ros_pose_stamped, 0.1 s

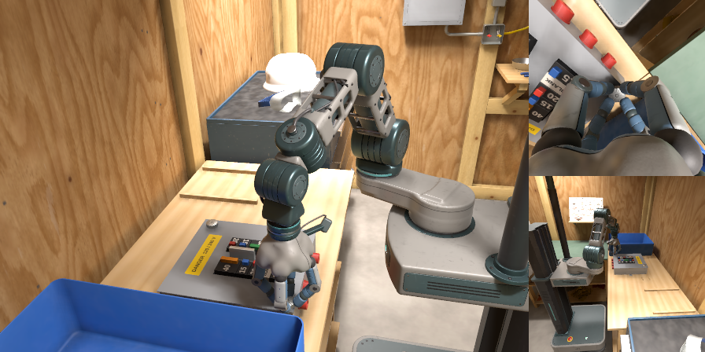R 361 315 91, 0 0 -100, -4 100 0, 21, tips 0 -20 156, 20 0 157, 0 20 157, -20 0 156. Base. Camera 202 931 704, 26 -84 -47, -96 -26 -6
pose: {position: {x: 0.3606, y: 0.3149, z: 0.0906}, orientation: {x: -0.021, y: 1.000, z: -0.002, w: 0.001}}
gripper: {position: 0.0213}
thumb: {thumb_x: 0.0000, thumb_y: -0.0198, thumb_z: 0.1558}
index: {index_x: 0.0203, index_y: 0.0000, index_z: 0.1569}
middle: {middle_x: 0.0000, middle_y: 0.0205, middle_z: 0.1569}
ring: {ring_x: -0.0201, ring_y: 0.0000, ring_z: 0.1563}
base: {forward: 0.0000, left: 0.0000, turn_left: 0.000}

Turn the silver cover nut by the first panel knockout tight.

pose: {position: {x: 0.3607, y: 0.3150, z: 0.0915}, orientation: {x: 0.217, y: 0.976, z: -0.002, w: 0.000}}
gripper: {position: 0.0064}
thumb: {thumb_x: 0.0000, thumb_y: 0.0007, thumb_z: 0.1438}
index: {index_x: -0.0123, index_y: 0.0000, index_z: 0.1352}
middle: {middle_x: 0.0000, middle_y: -0.0121, middle_z: 0.1345}
ring: {ring_x: 0.0105, ring_y: 0.0000, ring_z: 0.1358}
